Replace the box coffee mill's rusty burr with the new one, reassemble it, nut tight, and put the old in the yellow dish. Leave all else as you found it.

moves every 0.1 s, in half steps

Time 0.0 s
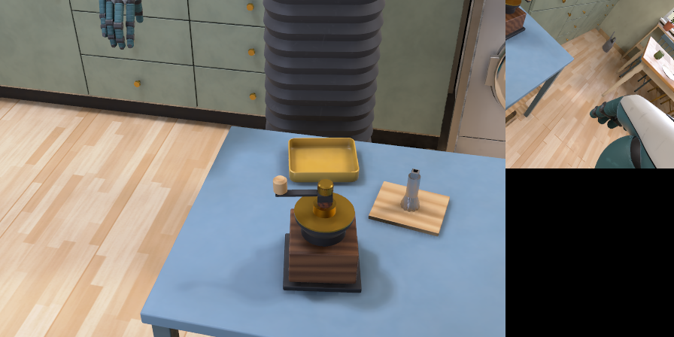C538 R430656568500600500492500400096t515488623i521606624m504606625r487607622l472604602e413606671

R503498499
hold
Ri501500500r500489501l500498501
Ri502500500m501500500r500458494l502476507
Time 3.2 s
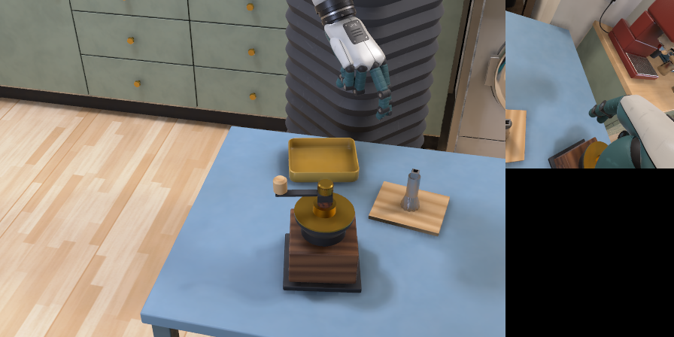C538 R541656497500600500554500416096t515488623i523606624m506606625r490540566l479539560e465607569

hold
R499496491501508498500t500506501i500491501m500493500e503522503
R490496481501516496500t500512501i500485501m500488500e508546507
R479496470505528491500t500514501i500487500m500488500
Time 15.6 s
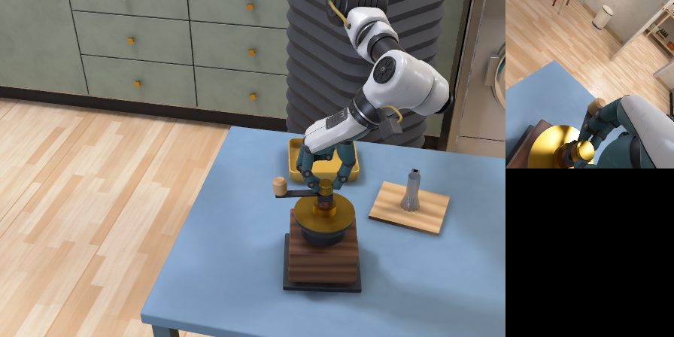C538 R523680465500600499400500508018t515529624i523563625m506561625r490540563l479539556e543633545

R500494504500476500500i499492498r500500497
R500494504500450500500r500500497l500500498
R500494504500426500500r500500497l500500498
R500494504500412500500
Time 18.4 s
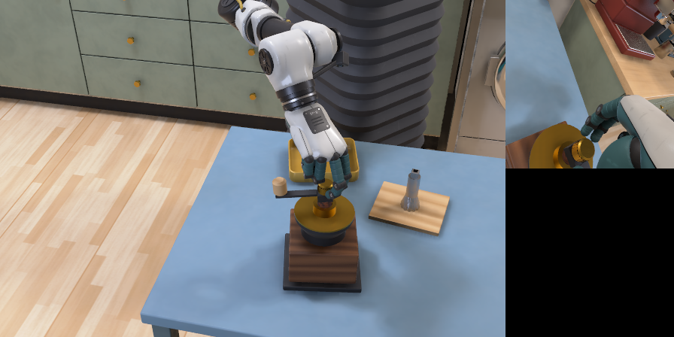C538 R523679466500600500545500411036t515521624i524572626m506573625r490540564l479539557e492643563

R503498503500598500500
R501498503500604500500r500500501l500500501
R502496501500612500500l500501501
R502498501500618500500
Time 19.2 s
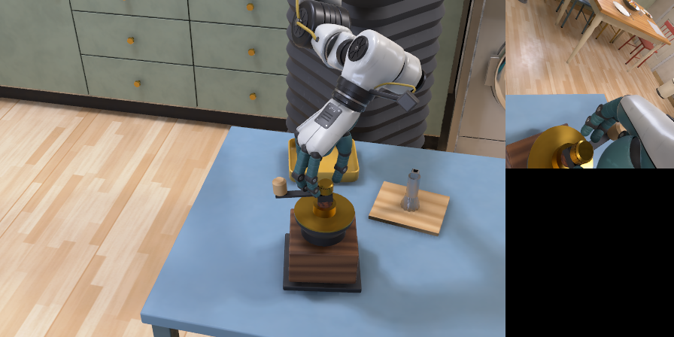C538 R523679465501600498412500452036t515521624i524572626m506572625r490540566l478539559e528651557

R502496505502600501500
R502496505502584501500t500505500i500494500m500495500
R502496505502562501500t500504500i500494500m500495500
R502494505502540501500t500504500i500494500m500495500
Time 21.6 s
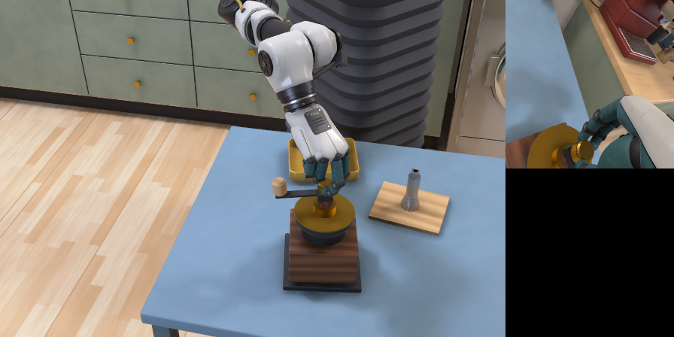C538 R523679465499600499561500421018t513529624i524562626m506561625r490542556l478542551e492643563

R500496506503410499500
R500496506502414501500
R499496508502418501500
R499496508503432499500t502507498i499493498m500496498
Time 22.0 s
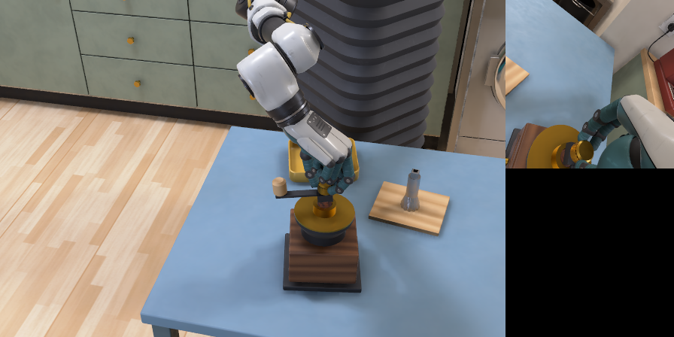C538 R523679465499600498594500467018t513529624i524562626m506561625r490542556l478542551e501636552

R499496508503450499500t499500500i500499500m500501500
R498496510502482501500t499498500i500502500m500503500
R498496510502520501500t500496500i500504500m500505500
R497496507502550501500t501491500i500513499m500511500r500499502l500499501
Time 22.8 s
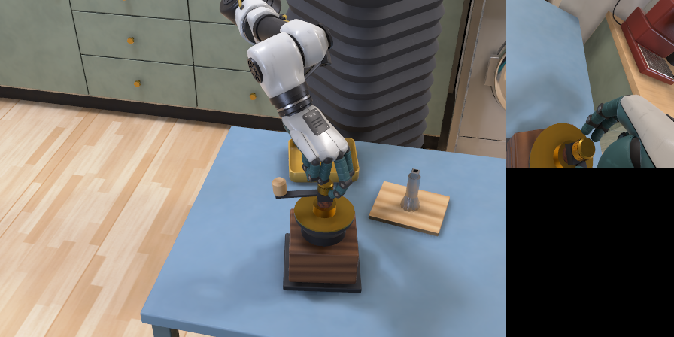C538 R522679466499600500565500424038t514521624i524574625m506574625r490541562l478540556e493640560

R505496504499590497500i500498500r500500502l501499504
R503496503501594498500r500500502l500500502
R502498501500600500500r500500502
R502498501500608500500r500500502l500500501
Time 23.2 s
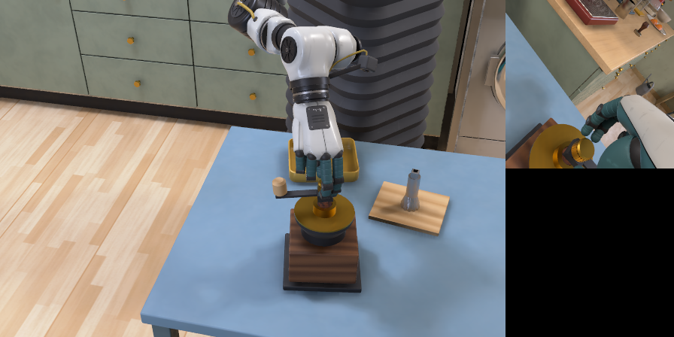C538 R523679466500600500506500400036t515522624i524572625m506573625r490540565l478539559e496648565

R502498501500616500500r500500502
R501498503500622500500
R503498503502622501500
R503498503501620503500
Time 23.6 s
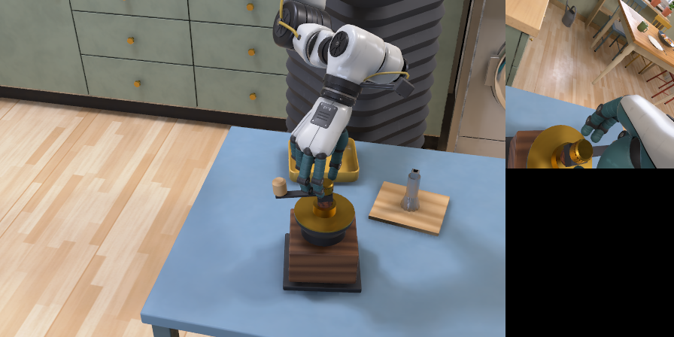C538 R522679466501600499431500427036t515522624i524572625m506573625r490540566l479539560e518654561

R503496503501616503500
R503496503502608501500t500504500i500495500m500495500
R503496503502594501500
R502496505502576501500t500504500i500495500m500495500
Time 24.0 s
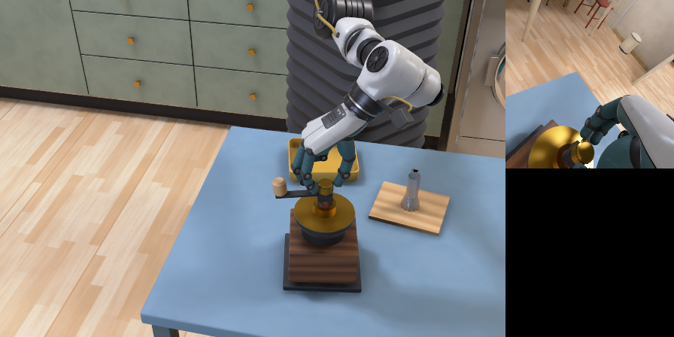C538 R523679465500600499401500489029t515525624i524568625m506569625r490540566l479539560e537643550

R502496507502552501500t500503500i500495500m500495500
R502494507500532500500t500503500i500495500m500495500
R500494504500514500500t500503500i500495500m500495500
Rt500501500i500495500m500495500
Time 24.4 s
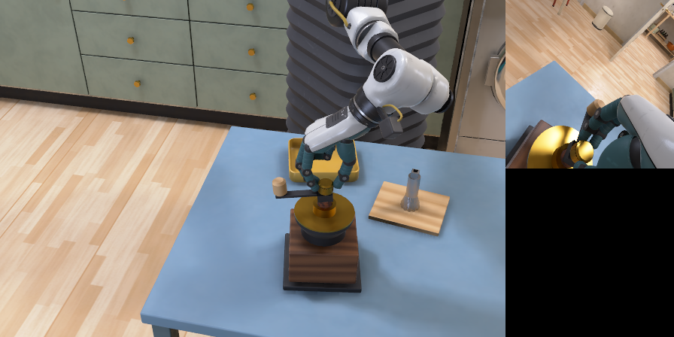C538 R523679465500600499400500509021t515527624i524564626m506563625r490540566l479539560e543633545

R500496504t500499500i500500499m500495500
R500496504500500500500t501502500i500498500m500499500
Rt501509498i499495498m500498498r500500499l500500499
R503496503500480500500t501513497i499493498m500497498r500500497l501500497
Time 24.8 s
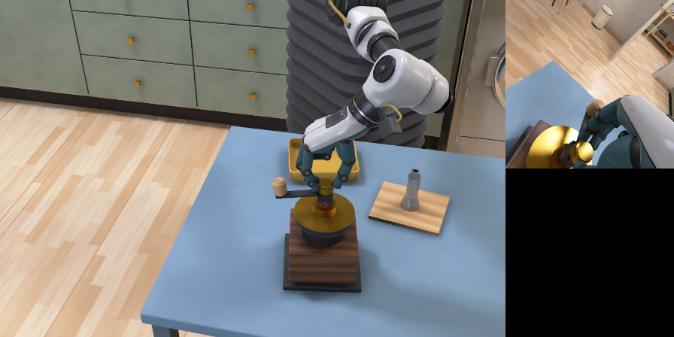C538 R523679466500600500400500508019t515528624i524563626m506561625r490540565l478539559e543633545

R501496503500454500500m500496498
R500496504500428500500i499492498m500495498r500500497l501501497
R500496504500414500500t501511497r500500497
R501496503500402500500r500500497l500500498
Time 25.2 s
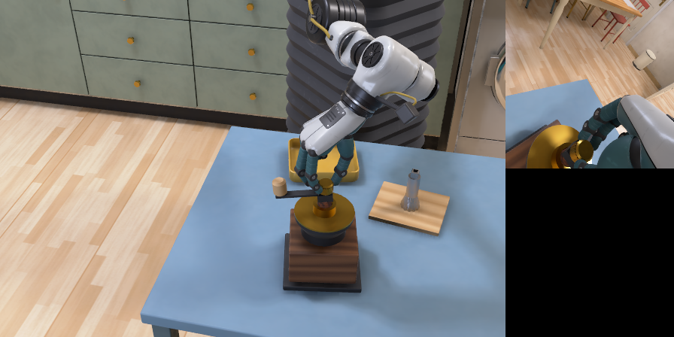C538 R523679466500600500409500459018t515529624i525563626m506561625r490540561l479540556e534646553

R501496503500392500500t501512497i498491498m500495498r500500497l500500498
R501496503500382500500r500500497l500500498
R501496503500378500500t501513497i498490497m500494498l500501498
R502496505500378500500t501514496m500493497r500501498l500501498
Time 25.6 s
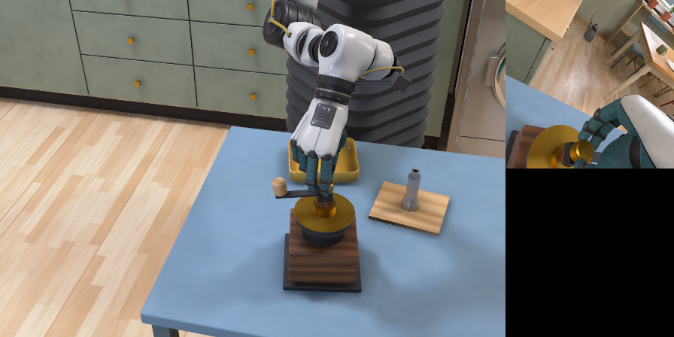C538 R522679465499600500466499406018t515529624i524563626m506561625r490540558l479541553e514654563

R502496505501380498500l500501498
R502496505501384498500i498489496r500501498
R502496505501394498500r499501499l500501499
R502496505501406498500
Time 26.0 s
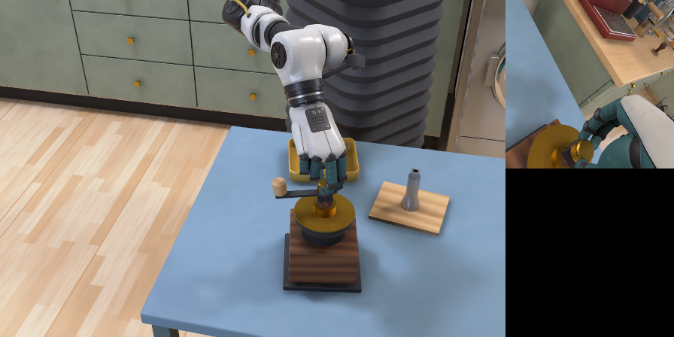C538 R523679465499600499540500409018t514530624i524563626m506562625r490541556l478542551e494646564

R502496507501410498500
R502496507503412499500t503513496r500502499
R500496506503410499500
R500496506503416499500
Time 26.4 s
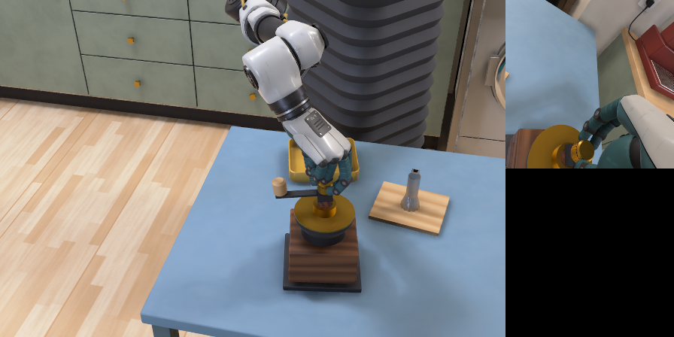C538 R523679465499600499585500448018t513530624i524563625m506562625r490543556l478542551e495639557

R500496506502422501500t503511497i499492498m500494498
R501496509502440501500t501504499i499497499m500498499
R501494509502462501500t499499500i500501500m500501500
R499496508502500501500t499497500i500503500m500503500
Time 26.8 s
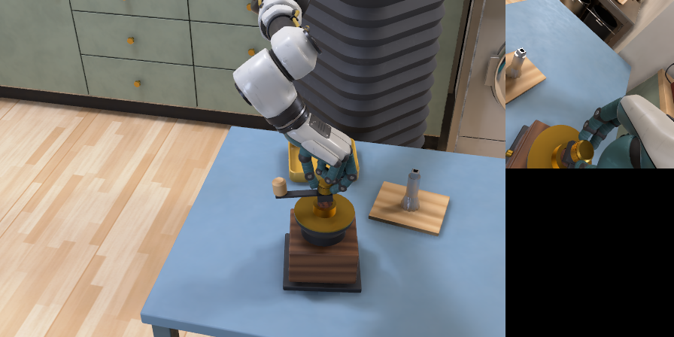C538 R523679465500600499598500481021t514528624i524564626m506563625r490543556l478542551e508630546

R499496508500532500500t499496500i500505500m500505500
R496496509500560500500t501492500i500509500m500511500r500498503l500500502
R499496508500578500500t501495500i500506500m500511500r500499503l501498505
R502496505501586498500m500506500r500498506l501497505
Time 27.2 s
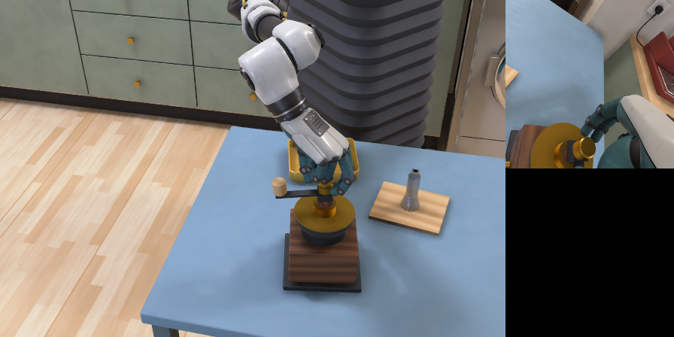C538 R522679466499600500581501442037t514521624i524572626m506574625r490542559l478541554e497637555

R506496502499588497500t501500500m501500500r500499503l501498505
R506496502499590497500m500498500l500500503
R506496502498592499500r500500502l500500502
R504496501498596499500l500500502
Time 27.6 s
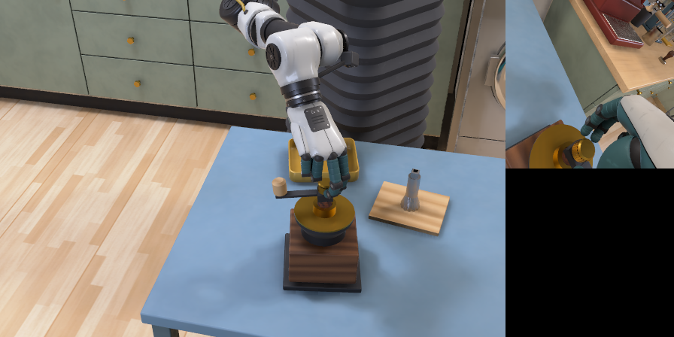C538 R523679466500600499533500406036t515521624i524572626m506573625r490541562l478539558e492644564

R501498503500602500500r500500502
R501498503500612500500r500500502
R502498501500618500500r500500502
R504498501500622500500r500500502
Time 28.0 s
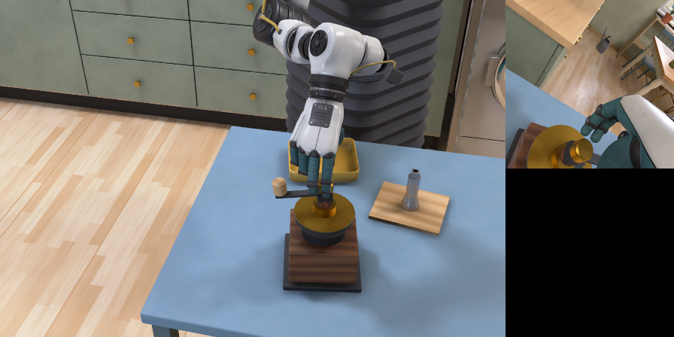C538 R522679466501600499458499409036t515521624i524572626m506573625r490541565l478539560e509654564

R504498501502622501500
R503498503502618501500
R503496503502612501500t500501500i499497499m500498500
R502496505502602501500t500504500i499494499m500495500
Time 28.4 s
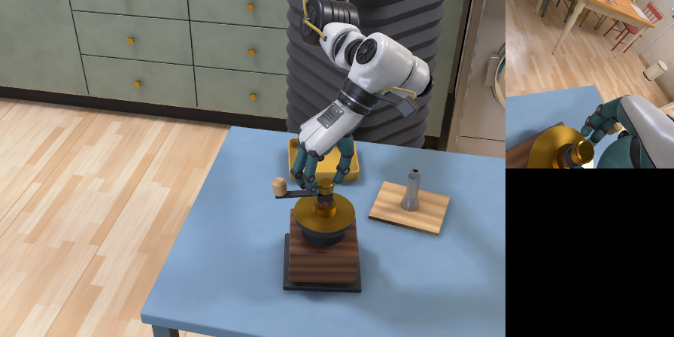C538 R523679465501600498406500466034t515522624i524570625m506571625r490541566l478539560e531649555

R502496505502588501500i500495500
R502496505502566501500t500504500i500497500m500495500
R502494505502544501500t500503500i500496500m500495500
R500494506502524501500t500503500i500496500m500495500
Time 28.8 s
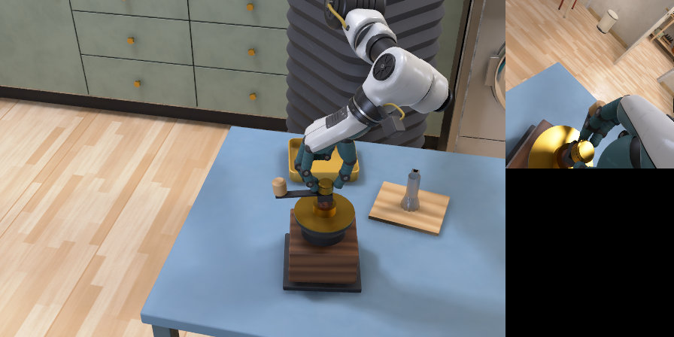C538 R523679465500600499400500507023t515527624i524565625m506565625r490541566l478539560e542635546

Rt500503500i500496500m500495500
R500496504500502500500t500501500i500501500m500495500
Rt500499500m500495500
Rt500504499i500498499m500499499
Rt501510498i499495499m500497498r500500497l501500498
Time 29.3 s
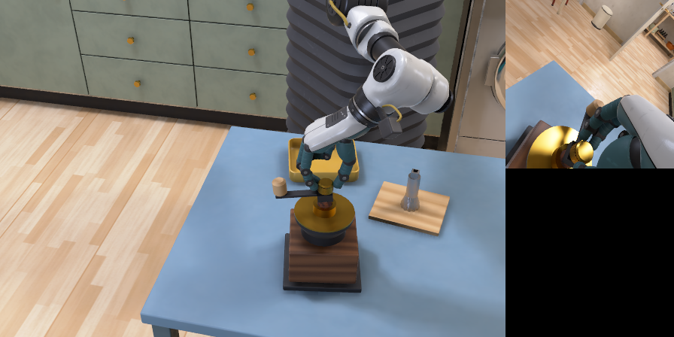C538 R523679466500600500400500509022t515526624i524565625m506561626r490541566l478539560e543633545

Rt501508498m500498498
R503496503t501508498m500496498r500500497l501500497
R502496501t501509498i500495499r500500497
Ri500494499m500495498l500500498
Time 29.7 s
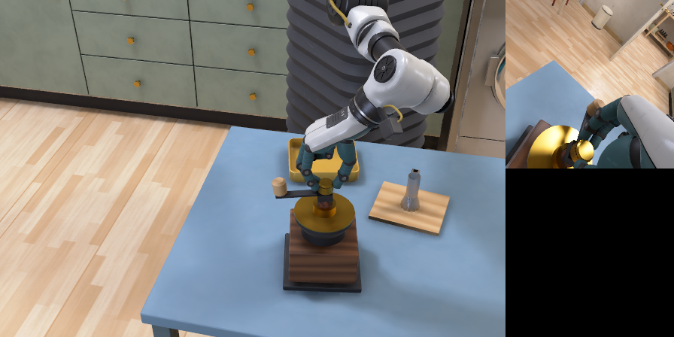C538 R523679465500600500400500509019t515528624i524564625m506562625r490541562l479539556e543632544

Rt501510498m500494498r500500497l500500498
Rt502512497i499493498m500493497l500500498
Rt502514496m499492497r500501497l500501498
R501496503500492500500l500501498
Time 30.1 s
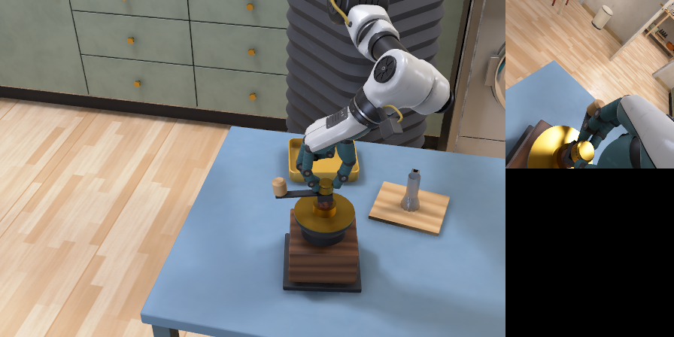C538 R523679465500600500400500509018t514529624i524563625m506562625r490541558l479540554e543632544

R501496503500470500500r500501498l500501498
R501496503500444500500i498493498r500501498l500501498
R501496503498424499500
R501496503498412499500
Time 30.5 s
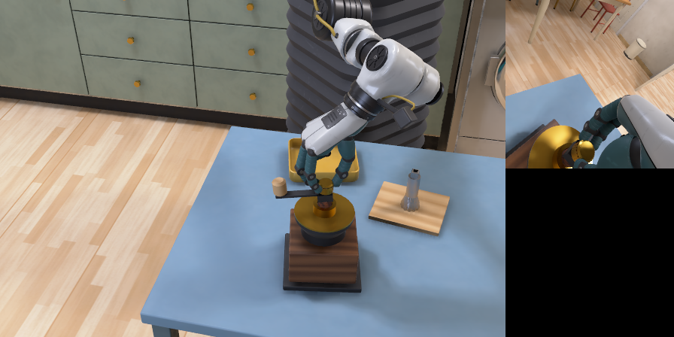C538 R523679465500600500405500469018t515529624i523563625m505561625r490542556l478541551e537643551

R501496503500400500500r499501499
R501496503500390500500
R501496503500382500500
R503496503500378500500
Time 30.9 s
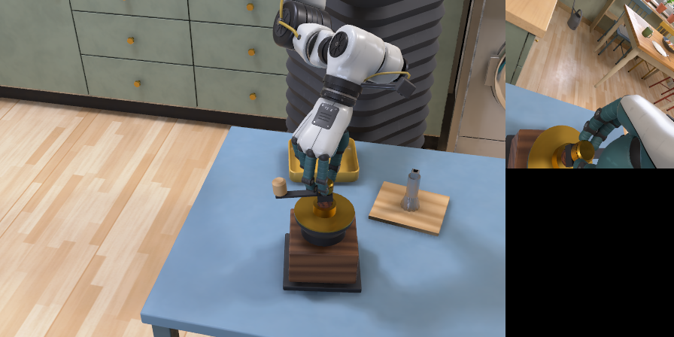C538 R523679465500600500452500412018t516529624i523563625m505561625r490543556l478541551e518654561

R503496503500378500500
R503496503500380500500t499513496m501494497
R502496505500386500500
R502496505501398498500
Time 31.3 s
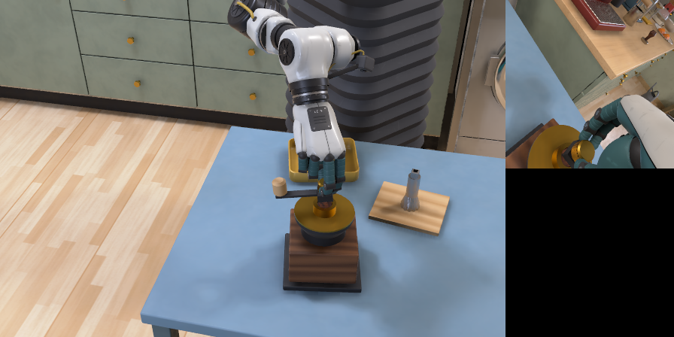C538 R523679465498600499530500405018t515530624i523563625m506562625r490543556l478541551e496648565

R502496505501408498500
R501496503501410498500
R500496504503412499500
R500496504503414499500
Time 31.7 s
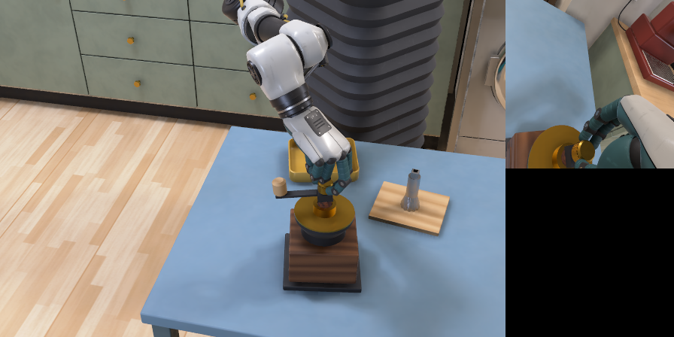C538 R523679465499600500579500439018t514529624i523563625m506562625r490543556l478541551e494640559

R500496504500416500500
R500496504500426500500t501508498i499495498m500495498
R500496504500446500500t500502500i500499500m500499500
R502496505500472500500t499499500i500501500m500502500
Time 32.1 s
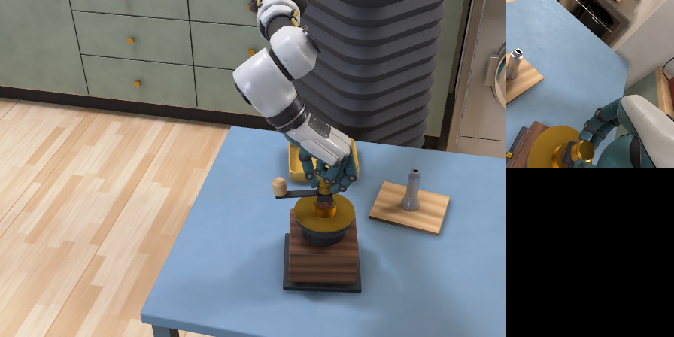C538 R523679465500600500598500479020t515528624i524563625m506562625r490543556l478541551e507631547

R500496506499508502500t499497500i500504500m500504500
R498496506499538502500t499494500i500508500m500509500r500500501l500500501
R498496506500564500500t500493500i500508500m500509500r500500503
R500494504500580500500t500496500i500505500m500506500r500499504l501498505
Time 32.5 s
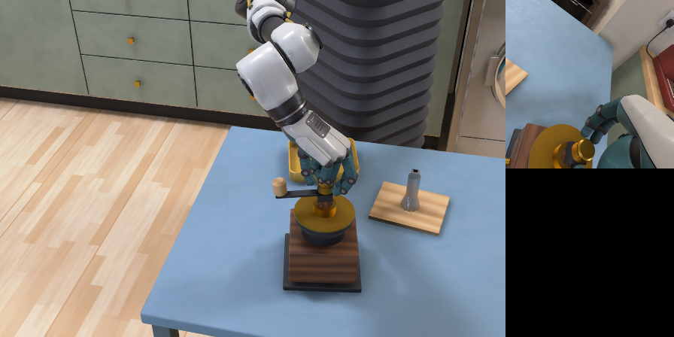C538 R523679465499600500588501452035t514521624i523571625m506571625r490542558l478541552e500636552

R504496506498586499500t501499500r500498507l500499503
R505496504498590499500r500499504l501498504
R505496504499590497500r500501503l501498503
R504496501499592497500r500500502l501499503
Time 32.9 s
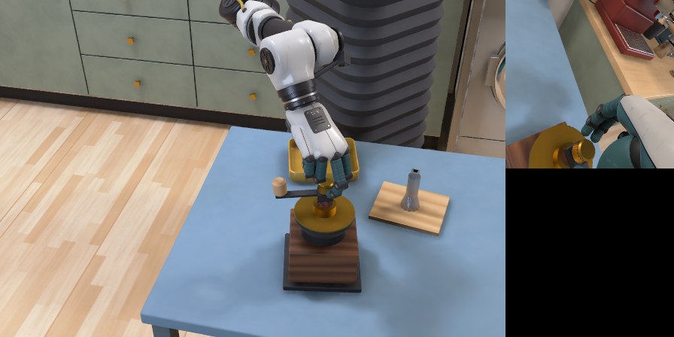C538 R523679465500600500544500410036t515521624i523572625m506572625r490541563l479538557e492643563

R504498501498598499500r500499503
R502498501500604500500
R502496501500614500500l500501501
R501498503500618500500
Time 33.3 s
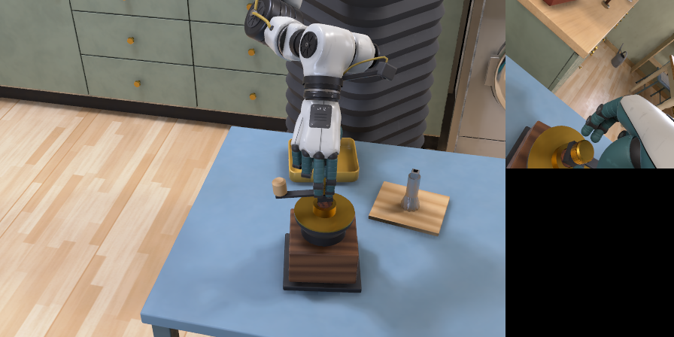C538 R523679465500600499474499403036t515521624i523572625m506572625r490540566l479539559e504652565

R503498503500622500500l500500501
R503498503502620501500
R503496503502618501500
R503498503502612501500t500504500i500496500m500496500
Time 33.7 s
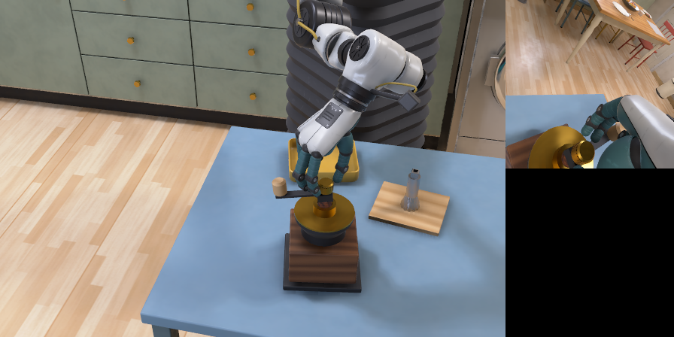C538 R523679465501600498412500453036t515522624i523572625m506572625r490540566l478539560e528651557

R503496503502598501500
R502496505502584501500t500504500i500495500m500496500
R502494507502562501500t500503500i500495500m500496500
R502494507502540501500t500503500i500495500m500496500
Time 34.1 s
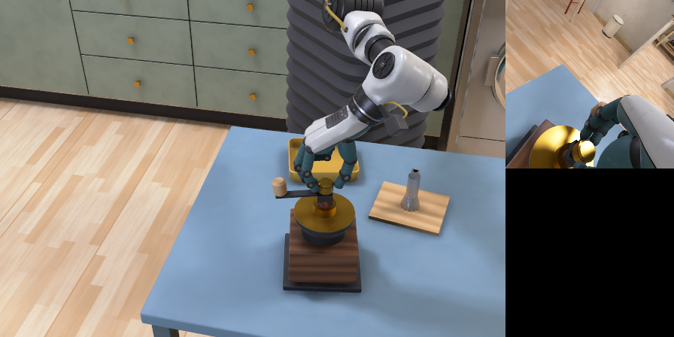C538 R523679465500600499400500503025t515526624i523566625m506567625r490540566l478539560e541637547

R500494504500520500500t500503500i500495500m500496500
R500496504500508500500t500503500i500498500m500496500
Rt500504500i500501500m500496500
Rt500501500i500498500m499500500
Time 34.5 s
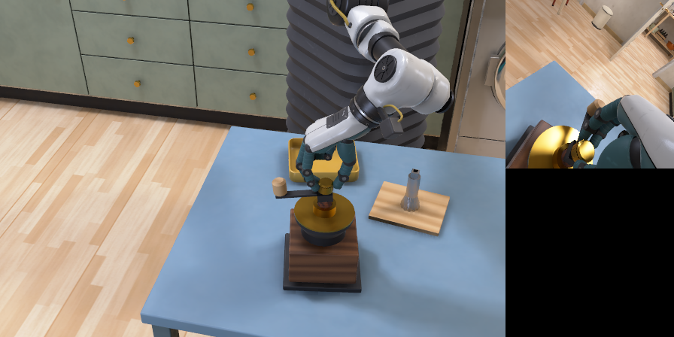C538 R523679465500600499400500509021t515528624i524565626m506563625r490540566l478539560e543632545

Rt500507499i499494499m500498499r500500499l501500499
R501496503500490500500t501510497i499492498m500496498r500500497l501500497
R501496503500466500500
R500496504500442500500t501511497i499491498m500494498r500500497l501500497
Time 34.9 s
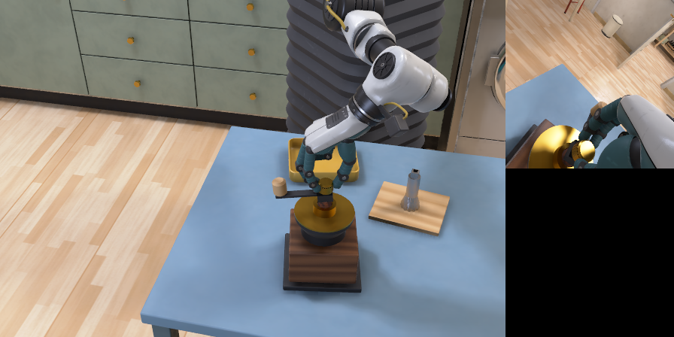C538 R523679465500600500400500495019t515530624i524563626m506563625r490540563l479539557e542636546

R500496504500424500500t501512497r500500497l501501497
R500496504500412500500i499491497m500494498
R501496503500400500500t500513497r500500497l500500498
R501496503500388500500l500500498
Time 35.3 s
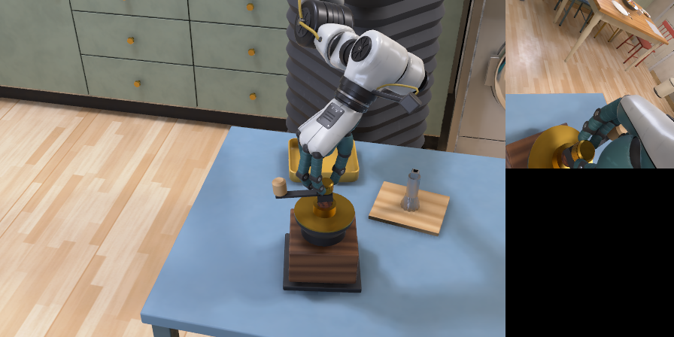C538 R523679465500600500422500437018t515529624i524562625m506563625r490540560l479540554e529651557

R501496503500382500500t501515496m500494498r500501497l500500498
R501496503500380500500i498491497m500493497l500501498
R501496503500378500500r500501498
R501496503500380500500r500501499l500501499
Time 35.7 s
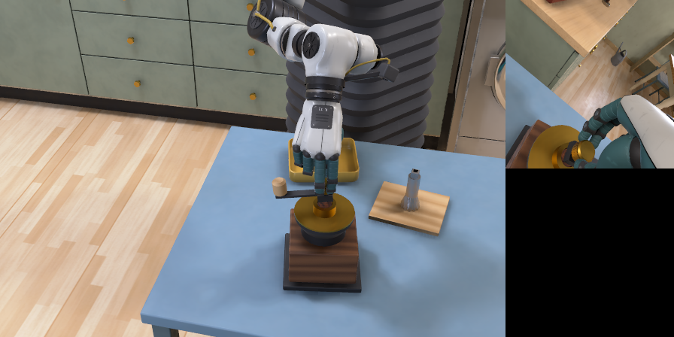C538 R523679465499600500494500400018t515530624i524562625m507563625r490541557l479541552e506653564

R502496505499388497500
R502496505499400497500
R501496503501408498500t502515495r499501499l500501499
R501496503503410499500
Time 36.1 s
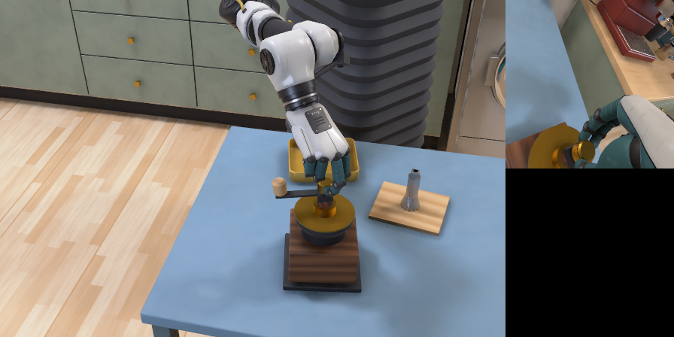C538 R523679465499600499559500419018t514530624i524562625m507563625r490542556l478542551e492643563

R501496503503412499500
R501496503500414500500
R501496503500418500500
R500496504500428500500t502509498i499494499m499496499r500501500
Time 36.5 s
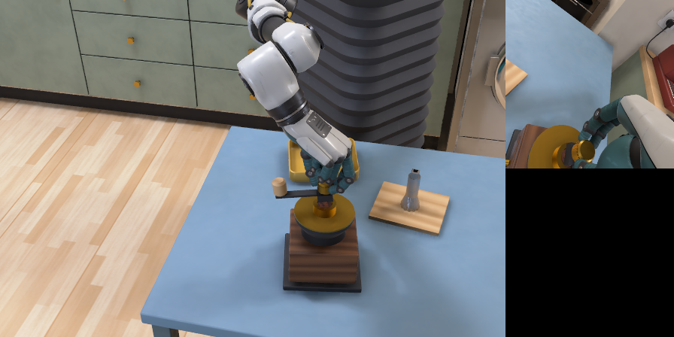C538 R523679465499600500593500464018t515529624i524562625m507562625r490542556l478542551e501636552

R500494504500446500500t500502500i500499500m500499500r500501500
R502494505500474500500t499498500i500502500m500502500r500499500
R500496504500512500500t499497500i500504500m501504500r500499500
R498496506500542500500t499493500i500509500m500509500r500499501l500499501
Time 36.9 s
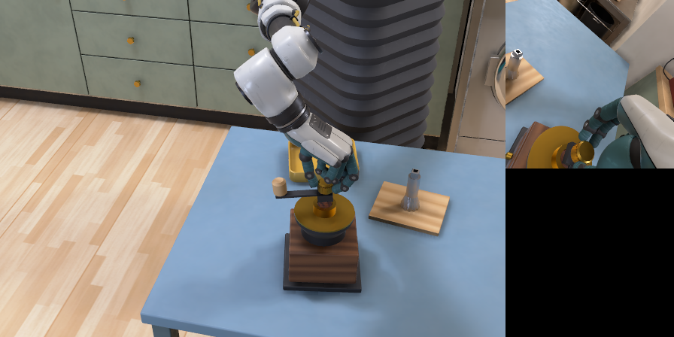C538 R523679465500600500596500473025t515526624i524566626m507565625r490542556l478542551e507631547

R498496506499566502500t499493500r500498503l501497503
R500496506498580499500t500496500r500499506l500499504
R504496506498588499500l501499503
R505494504499588497500r500500503l501500505
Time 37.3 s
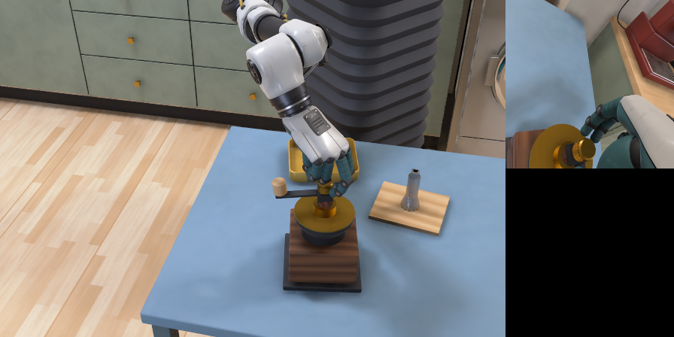C538 R523679465499600500568501427036t515521624i524572626m506572625r490540562l478540555e494640559

R506494502499588497500r500500502l501499504
R504498501498592499500r500500502l500500504
R502498501500600500500r500500502l500500502
R501498503500606500500r500500502
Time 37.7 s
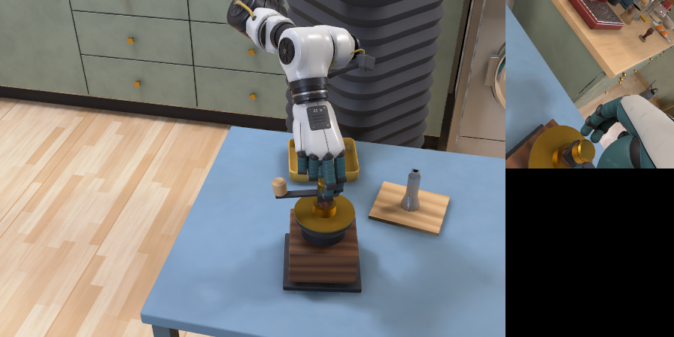C538 R523679465500600500510500401036t515521624i524572626m506572625r490540564l479539559e496648565

R501496503500614500500r500500502
R501498503500618500500
R504498501500622500500
R504498501502620501500
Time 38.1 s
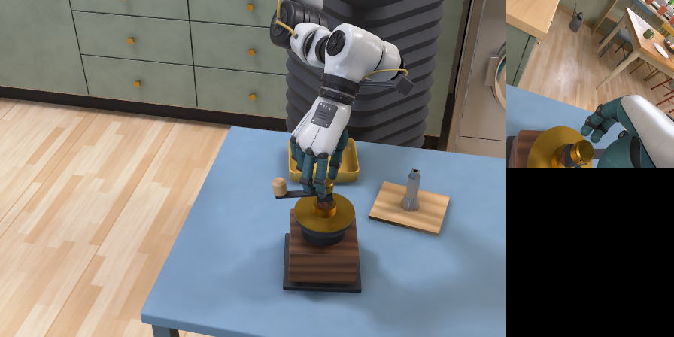C538 R523679465501600499436500423036t515521624i524572626m506572625r490540566l479539559e517654562

R503498503502618501500
R503496503502612501500t500505500i499494500m500496501
R502496505502598501500
R502496505502582501500t500505500i500493500m500495500
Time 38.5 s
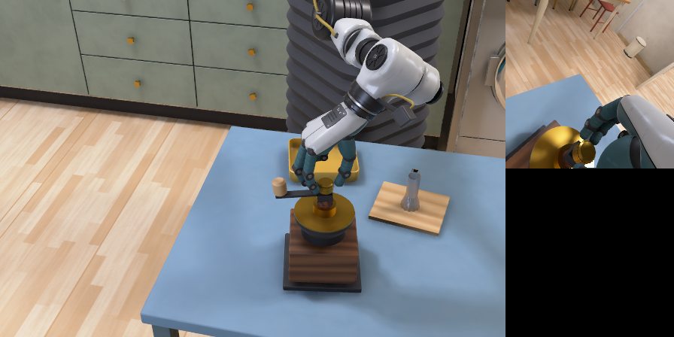C538 R523679465501600499401500485028t515525624i523567626m506568626r490540566l479539559e537644551

R502496507502558501500t500505500i500493500m500494500
R502494505502538501500t500504500i500494500m500494500
R500494504502520501500t500504500i500498500m500494500
R502496505i499496499m500498499
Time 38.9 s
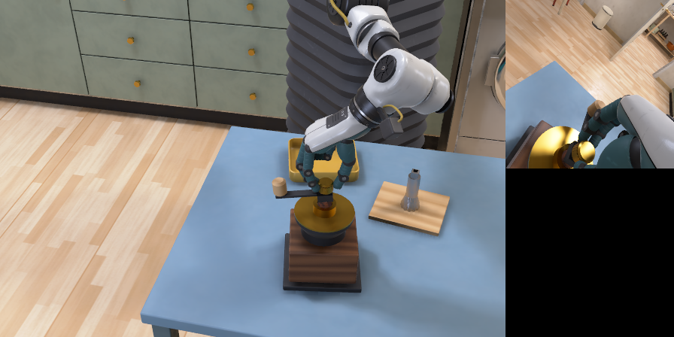C538 R523679465500600500400500509021t514527625i524563626m507564626r490540566l479539559e543632544

Rt502509498i499493498m500496498r500500498l500500499
Rt502512497i499492498m499494497r500500497l501500497
Rt502513496i499491497r500500497
R500496504500486500500t502514496i498490497m499493497r500500497l501501497
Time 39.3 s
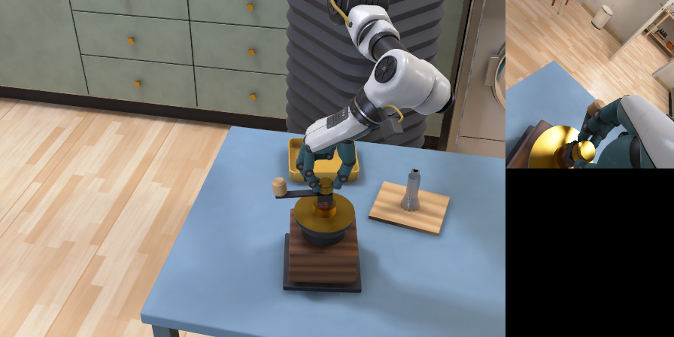C538 R523679465500600500400500508019t515529624i525563626m506564626r490540563l479539557e543632544

R500496504500464500500t502515496m500492497r500500497
R500494504500440500500r500500497l500500498
R500494504500422500500t500514496m500493497r500500497l500500498
R500496504500412500500t500513496m500494498l500500498
